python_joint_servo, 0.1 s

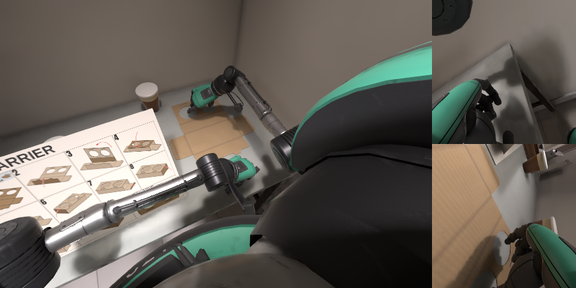R joints 24 24 3 66 62 -69 -110, 564 -328 29, 47 -8 -88, 16 99 -1, 56, tips 15 -2 124, 15 95 125, 6 43 74, -10 40 66, -21 39 59. L joints 53 -2 -100 93 41 -50 15, 198 -246 44, 0 0 -100, -2 100 0, 29, tips 16 -16 107, 16 -77 107, 6 -43 74, -10 -40 66, -21 -39 59. Torso joints 328. Base. Head -36 54. Camera 79 -43 593, 44 -34 -83, -59 -81 3
right.servo_j([0.420, 0.415, 0.047, 1.156, 1.081, -1.205, -1.917])
right.gripper.move(0.056)
right.move_thumb(0.015, -0.002, 0.124)
right.move_index(0.015, 0.095, 0.125)
right.move_middle(0.006, 0.043, 0.074)
right.move_ring(-0.010, 0.040, 0.066)
right.move_little(-0.021, 0.039, 0.059)
left.servo_j([0.933, -0.029, -1.741, 1.630, 0.721, -0.866, 0.261])
left.gripper.move(0.029)
left.move_thumb(0.016, -0.016, 0.107)
left.move_index(0.016, -0.077, 0.107)
left.move_middle(0.006, -0.043, 0.074)
left.move_ring(-0.010, -0.040, 0.066)
left.move_little(-0.021, -0.039, 0.059)
torso.move(0.328)
base.move(0.000, 0.000, 0.000)
head.move(-0.628, 0.943)

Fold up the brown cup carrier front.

right.servo_j([0.419, 0.414, 0.048, 1.148, 1.083, -1.200, -1.926])
right.move_thumb(0.015, -0.002, 0.125)
right.move_index(0.015, 0.095, 0.126)
left.move_middle(0.006, -0.043, 0.075)
left.move_little(-0.021, -0.039, 0.060)
